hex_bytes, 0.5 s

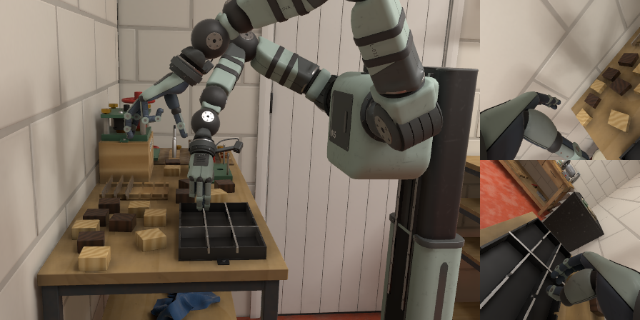R -72 338 1034, -2 100 -2, -3 -2 -100, 11, tips 13 27 104, 20 51 105, 5 51 105, -8 34 51. L -152 150 890, 0 100 0, 99 0 11, 81, tips 13 11 103, 20 -89 104, 6 -89 105, -8 -34 56. Base. Camera 404, 1 22 98, 100 -3 0

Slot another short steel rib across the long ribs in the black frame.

44E4C17F08137F6C85D6D8008008008008008008008008008017FF81E8067FD801800800800000800800800800800800800800800800800800800800800
